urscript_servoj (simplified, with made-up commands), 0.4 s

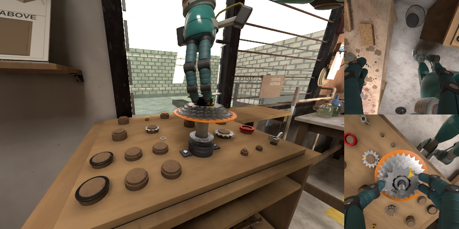R joints 107 83 -66 128 111 -97 -56, 367 -233 156, -12 -6 -99, -60 80 2, 62, tips 0 -40 145, 12 39 146, -12 39 146. L joints 59 137 -7 111 -39 102 -64, 301 367 361, 0 0 -100, 0 -100 0, 126, tips 0 75 145, 12 -74 147, -12 -74 147. Torso joints 404. Base. Head -30 16. Camera 179 -47 179, 83 -48 -27, -50 -87 0
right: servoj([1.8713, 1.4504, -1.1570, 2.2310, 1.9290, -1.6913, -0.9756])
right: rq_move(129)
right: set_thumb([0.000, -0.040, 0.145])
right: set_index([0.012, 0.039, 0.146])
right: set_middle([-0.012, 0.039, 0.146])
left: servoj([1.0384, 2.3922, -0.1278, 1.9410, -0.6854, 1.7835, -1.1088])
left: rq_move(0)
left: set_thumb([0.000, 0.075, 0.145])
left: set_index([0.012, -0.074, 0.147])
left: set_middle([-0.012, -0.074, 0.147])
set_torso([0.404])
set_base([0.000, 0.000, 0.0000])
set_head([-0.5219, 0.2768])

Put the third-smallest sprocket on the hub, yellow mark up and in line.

right: servoj([1.8645, 1.4551, -1.1581, 2.2398, 1.9232, -1.6854, -0.9747])
right: rq_move(160)
right: set_thumb([0.000, -0.036, 0.145])
right: set_index([0.012, 0.036, 0.146])
right: set_middle([-0.012, 0.035, 0.147])
